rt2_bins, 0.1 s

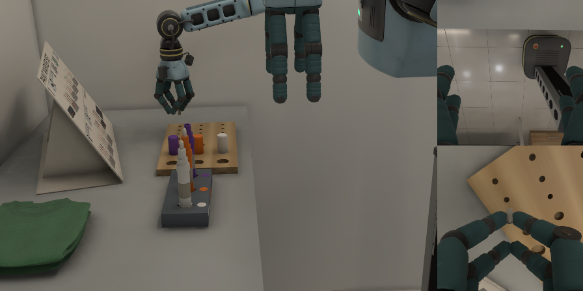R 521 -437 89, 1 0 -100, -87 50 -1, 2, tips 19 -10 130, 19 9 130, -19 6 129, -19 -6 129. L 292 360 377, 0 0 -100, 0 -100 0, 112, tips 19 66 131, 19 -66 131, -19 -66 131, -19 66 131. Base. Camera 362 1048 560, 3 -93 -37, -100 -2 -4

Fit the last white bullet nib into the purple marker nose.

0 126 145 135 128 128 128 254 128 128 128 128 128 128 128 128 128 128 128 128 128 128 128 128 128 128 0 128 128 128 128 128 128 128 128 128 128 128 128 128 128 128
